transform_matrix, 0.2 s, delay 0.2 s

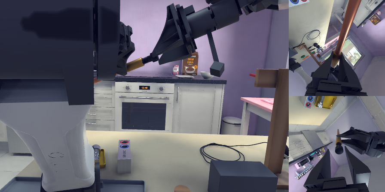R 301 163 292, 24 89 -39, -84 39 37, 46. L 321 258 259, 64 -65 -41, 64 16 75, 21. Camera -198 197 288, 98 0 -19, 1 -100 3
right matrix: -0.484 -0.841 0.240 0.301 -0.236 0.389 0.890 0.163 -0.843 0.375 -0.387 0.292; gripper: 0.046
left matrix: 0.420 0.640 0.643 0.321 0.744 0.162 -0.648 0.258 -0.519 0.751 -0.408 0.259; gripper: 0.021

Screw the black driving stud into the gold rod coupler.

right matrix: 0.341 -0.911 0.231 0.308 -0.446 0.060 0.893 0.168 -0.827 -0.408 -0.386 0.292
left matrix: 0.420 0.639 0.645 0.321 0.745 0.162 -0.647 0.259 -0.517 0.752 -0.408 0.259; gripper: 0.011
